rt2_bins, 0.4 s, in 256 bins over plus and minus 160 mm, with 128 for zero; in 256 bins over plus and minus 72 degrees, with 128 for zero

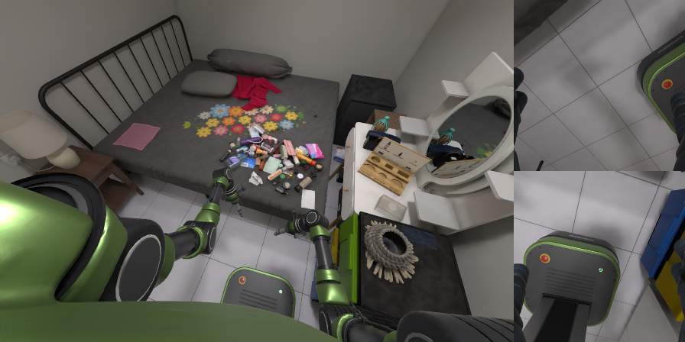R 399 -87 241, 7 4 -100, 30 -95 -2, 126, tips 0 -75 146, 12 74 147, -12 74 147. L 483 247 239, 5 0 -100, -69 -73 -3, 126, tips 0 75 145, 12 -74 147, -12 -74 147. Base. Camera 101 17 1193, 55 14 -82, 25 -97 0

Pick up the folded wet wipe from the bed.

0 128 128 128 128 128 128 0 128 128 128 128 128 128 128 128 128 128 128 128 128 128 128 0 128 128 128 128 128 128 128 128 128 212 117 149
